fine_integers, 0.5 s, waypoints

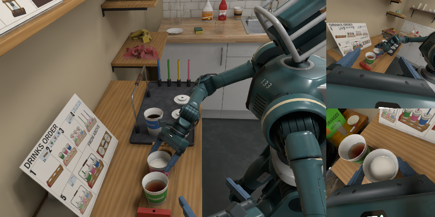R 465 195 113, 46 54 -70, 76 -65 0, 86. L 279 477 329, 55 -82 -16, -83 -56 0, 110. Base. Camera 274 867 827, 20 -80 -57, -98 -20 -5
46473,19475,11294,-23877,-11086,-9977,8603,27900,47693,32926,17825,-9402,15154,11000,0,0,0

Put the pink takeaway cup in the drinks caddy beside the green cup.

46465,19466,11281,-23871,-11080,-9991,10003,27876,47688,32936,17823,-9404,15157,11000,-4,-24,0
